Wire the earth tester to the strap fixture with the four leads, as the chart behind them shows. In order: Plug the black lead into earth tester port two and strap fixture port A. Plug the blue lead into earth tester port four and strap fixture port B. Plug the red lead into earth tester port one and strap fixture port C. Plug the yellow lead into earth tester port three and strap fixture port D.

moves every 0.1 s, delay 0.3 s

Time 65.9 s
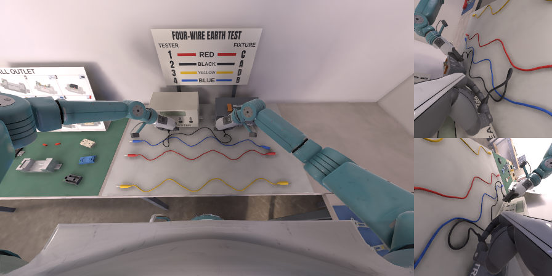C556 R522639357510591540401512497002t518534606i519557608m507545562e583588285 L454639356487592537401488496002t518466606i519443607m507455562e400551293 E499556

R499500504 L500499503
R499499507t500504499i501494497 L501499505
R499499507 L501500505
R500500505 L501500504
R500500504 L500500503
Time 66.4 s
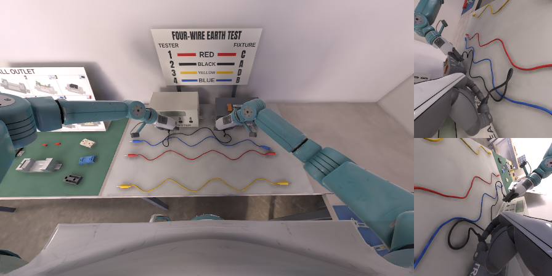C556 R522639358510591540401512497002t518534606i519557608m507545562e582588286 L454639357487592537401488496002t518466606i519443607m507455562e401551294 E499556

R500500504 L500500504
R501500504500499500500 L500500505499501500500
R501500504499498500500 L499499504499502500500
L499500502
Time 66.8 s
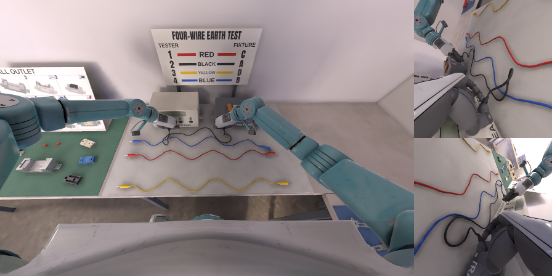C556 R522639360510591540401512497002t518534607i519557608m507545562e581587287 L454639359487592537401488496002t518466606i519443607m507455562e402552294 E499556

Li500505498
Lt501494498i501506497
Lt500493497i501507496
Lt501492497i502508496
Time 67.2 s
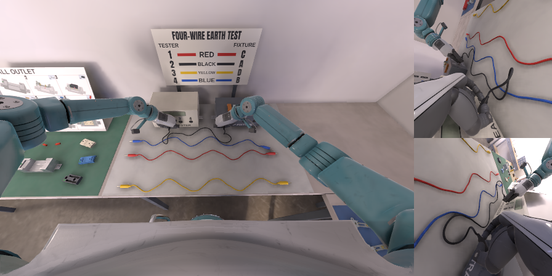C556 R522639361509592539401512496002t518534607i519557608m507545562e580586288 L454639360488592536401488498002t518466606i519443607m507455562e402554294 E499556

Rt500506497i501493496 Lt501491496i502509495
R501500501500499499500t501509496i502491494m500500501 L500500502t501487494i502512493m500500501
R501500503500497500500t502516491i504485489m500500502 L500500503500503500500t501481489i503517488
R500499505500495500500t503521487i505480485m500500501 L500499505500505500500t501483491i502516490
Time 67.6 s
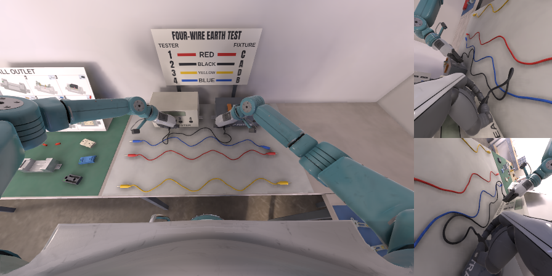C556 R522639361509592539401512496002t518534607i519557608m507545562e580586288 L454639360488592536401488498002t518466606i519443608m507455562e402554294 E499556

R500499508500494500500t503524485i505478483 L500499508500506500500t501480488i501518487
R501499510500494500500t503526482i506476481 L499498511501506500500t502478486i504520485
R501499510500494500500t503527481i506476480m500500499 L499499511500506500500t503475483i506522482
R500498511500494500500 L499497513501505500500t503473481i506524480m500500499
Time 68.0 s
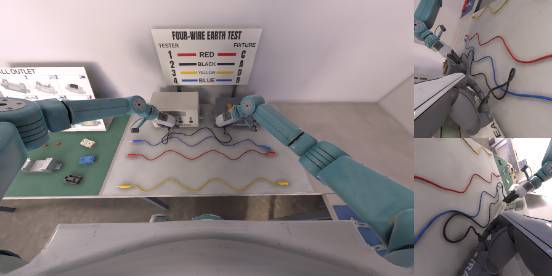C556 R522638363508591540401512490002t518534606i519556607m507545564e579585290 L454639361490592537401488503001t519465606i519443608m507455563e404556294 E499556

R500498513501496500500i506475479 L499498514501504500500
R500498513501498501500 L499498514501502500500t500475482
R501498511 L499497513i506525479
R501498511t501526481i506476481 Lt499475481i506525480
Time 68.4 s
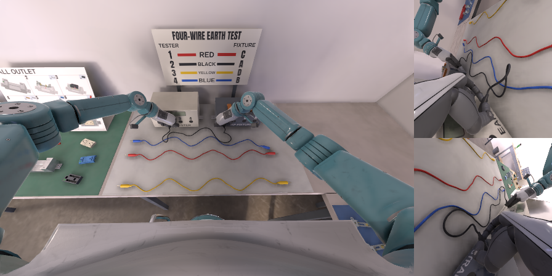C556 R522638366504592539403513481001t521535606i519557608m507545563e575582293 L454639364493593537401488512000t522464606i518443608m507455563e407559296 E499556

L499498510
hold
hold
L499498510501499500500
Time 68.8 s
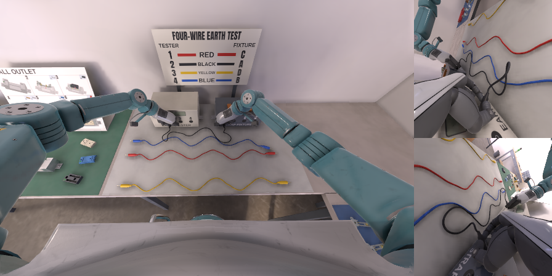C556 R522639367503592539403512480000t523536606i519557608m507545563e575582294 L454639365493593537402488514000t523463606i519443608m507455562e408559297 E499556

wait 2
R500499506t499514492i503486492 L500499506t499486492i503514492
R500499502t499500500i500499500 L500499502t499500500i500501500
R500500500t500499500i500501500 L500500501t500501500i500499500
Rt500498500i500502500 L500501500t500501500i500499500
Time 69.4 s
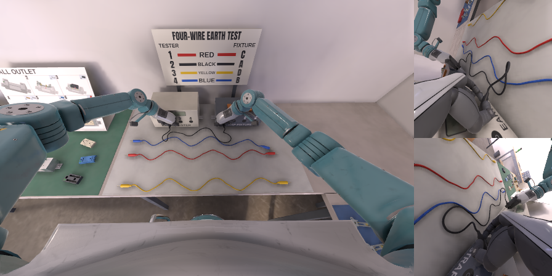C556 R522639367503592540403512480000t523536606i519557608m507545563e575582294 L454639365494592537402487514000t523463606i518443608m507455562e408559296 E499556

R500501500t500498500i500502500 L500501500t500502500i500498500
R500499499t500497500i500502500 L500499500t500502500i500498499
R500495498t498493501i499507500m500499504 L500494499t497507500i499493499m500501504
R501489496500501500500t496495500m500498507 L499489497500498500500t495507500m500502507e492488500
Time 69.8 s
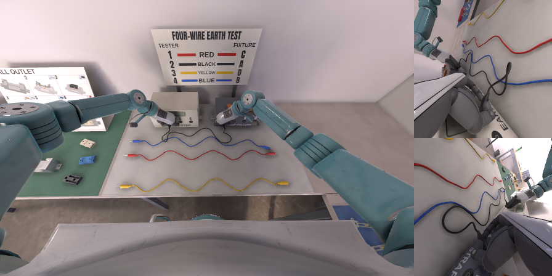C556 R522638366503591540403512481003t523533606i518559608m507545563e576583292 L454638364493592538402488513003t524465606i518441608m507455562e406559295 E499556

R503484494500506500500t495498500i499504500m500498507 L498486496501494500500t495504500i499496500m500501508e488483498
R505483493500511500500m500500506 L497485495501490499500m500501507e485481496
R508483492501515500500m500501505 L495484494501487499500
R511486491501517501500t499497500i500503500 L492486493500486499500t499502500i500498500m500500503
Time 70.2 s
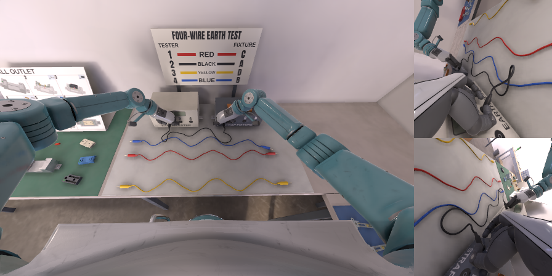C556 R522634364505591540402512484011t520528606i517565608m507543569e579583291 L453634363492592538401487509012t519472606i517434607m507456569e403554294 E499556

R514488491501518501500t499497500 L490487493501485499500
R516491490501519501500 L489490493501485500500
R517493490501519501500 L487492493501485499500
R517495490501519501500 L486494492501485499500e492482495
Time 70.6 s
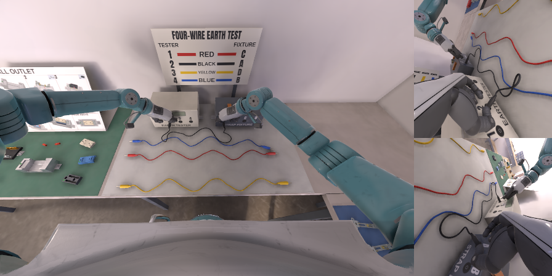C556 R527628360514591539401511508014t518526606i517568608m507543574e587585286 L450628360485592537401489489013t518473606i517433608m507457574e397544292 E499556

R517496490501519500500 L485495492500485499500e489490491
R518497490501519500500 L485497492500485499500e485501487
R518498489501519501500 L485497493501485499500e483510485
R519500490501519501500 L484500493501484499500
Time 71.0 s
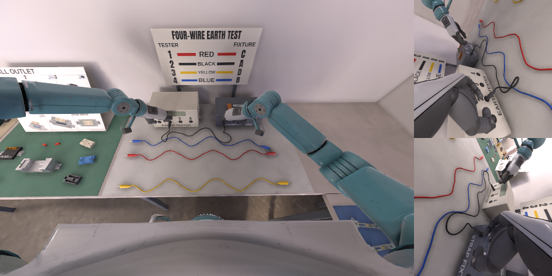C556 R535625356523590536407510536015t517526606i517568608m507544574e593588280 L444626357478591535406490468014t518474606i517432608m507457574e393537290 E499556

R519500491501519500500 L484499495501484500500
R519500490501519500500 L484500494501485500500
R518501490501519501500 L484500494502485499500
R518501490501519501500 L484501494502485499500
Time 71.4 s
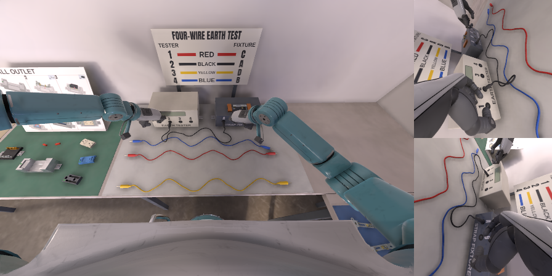C556 R543625352531590529420508560015t517526606i517568608m507544574e597591273 L437625354472591530416491447014t518474606i517432608m507457574e387541284 E499556

R518502490501518500500 L484502494501485500500
R519502491501518500500e503504491 L484502494501485500500
R519503491501519500500 L484503494501485499500
R518504490501519500500 L484504493501485499500
